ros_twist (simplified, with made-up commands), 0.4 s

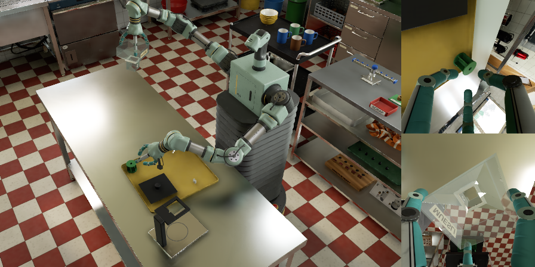R 448 -590 381, 12 -2 -99, -37 -93 -3, 142, tips 0 -86 144, 74 41 144, -76 43 143. L 712 -38 90, 58 -50 -64, 81 44 38, 44, tips 0 30 146, 26 -15 147, -26 -15 147. Base. Camera 1201 1250 1453, -41 -63 -66, -84 55 0

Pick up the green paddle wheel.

right_twist: {linear: {x: 0.000, y: -0.001, z: -0.001}, angular: {x: 0.00, y: 0.00, z: 0.00}}
right_gripper: {position: 0.141}
right_thumb: {thumb_x: 0.000, thumb_y: 0.000, thumb_z: 0.000}
right_index: {index_x: 0.000, index_y: 0.000, index_z: 0.000}
right_middle: {middle_x: 0.000, middle_y: 0.000, middle_z: 0.000}
left_twist: {linear: {x: 0.016, y: -0.015, z: -0.015}, angular: {x: 0.00, y: 0.00, z: 0.00}}
left_gripper: {position: 0.044}
left_thumb: {thumb_x: 0.000, thumb_y: 0.000, thumb_z: 0.000}
left_index: {index_x: 0.000, index_y: 0.000, index_z: 0.000}
left_middle: {middle_x: 0.000, middle_y: 0.000, middle_z: 0.000}
cmd_vel: {linear: {x: 0.000, y: 0.000}, angular: {z: 0.000}}
